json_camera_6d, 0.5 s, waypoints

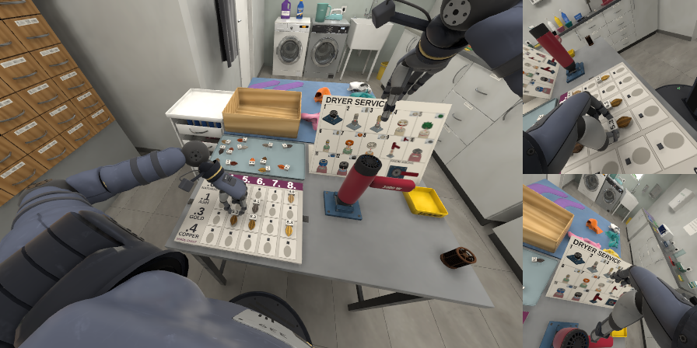R 306 -169 425, 0 66 75, 46 -67 58, 96, tips 15 -12 123, 21 106 124, 4 106 125, -13 107 122, -28 104 102. L -86 122 571, -4 80 60, -99 -12 10, 9, tips 15 -31 124, 15 -65 125, 6 -45 63, -10 -42 56, -22 -42 51. Base. Head 27 49. Camera 549, 0 -66 -75
{"right": {"position": [0.306, -0.169, 0.425], "rotation": [-0.887, -0.347, 0.304, 0.462, -0.667, 0.585], "gripper": 0.096, "thumb": [0.015, -0.012, 0.123], "index": [0.021, 0.106, 0.124], "middle": [0.004, 0.106, 0.125], "ring": [-0.013, 0.107, 0.122], "little": [-0.028, 0.104, 0.102]}, "left": {"position": [-0.086, 0.122, 0.571], "rotation": [-0.154, 0.584, -0.797, -0.987, -0.121, 0.102], "gripper": 0.009, "thumb": [0.015, -0.031, 0.124], "index": [0.015, -0.065, 0.125], "middle": [0.006, -0.045, 0.063], "ring": [-0.010, -0.042, 0.056], "little": [-0.022, -0.042, 0.051]}, "base": [0.000, 0.000, 0.000], "head": [0.480, 0.851]}

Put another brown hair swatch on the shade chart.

{"right": {"position": [0.306, -0.169, 0.425], "rotation": [-0.887, -0.347, 0.304, 0.462, -0.667, 0.585], "gripper": 0.096, "thumb": [0.015, -0.012, 0.123], "index": [0.021, 0.106, 0.124], "middle": [0.004, 0.106, 0.125], "ring": [-0.013, 0.107, 0.122], "little": [-0.028, 0.104, 0.102]}, "left": {"position": [-0.086, 0.130, 0.578], "rotation": [-0.149, 0.575, -0.804, -0.989, -0.104, 0.109], "gripper": 0.000, "thumb": [0.015, -0.039, 0.122], "index": [0.016, -0.056, 0.123], "middle": [0.006, -0.045, 0.063], "ring": [-0.010, -0.043, 0.056], "little": [-0.022, -0.042, 0.051]}, "base": [0.000, 0.000, 0.000], "head": [0.480, 0.850]}
